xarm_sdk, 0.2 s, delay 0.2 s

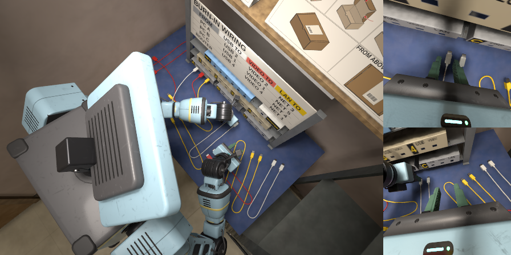R 454 -203 144, 76 -1 -65, 1 -100 2, 33. L 568 -55 47, 37 0 -93, -2 -100 0, 29. Base. Camera 168 -220 1166, 19 21 -96, 76 -65 0
right.set_servo_cartesian([454.0, -202.7, 144.4, 178.6, -49.2, 1.5])
right.set_gripper_position(255)
left.set_servo_cartesian([568.4, -55.2, 47.3, -179.8, -21.5, -1.2])
left.set_gripper_position(222)
base.move(0.0, 0.0, 0.0)

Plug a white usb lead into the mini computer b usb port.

left.set_servo_cartesian([575.2, -61.2, 22.0, -179.8, -21.5, -1.2])
base.move(0.2, 0.0, 0.0)
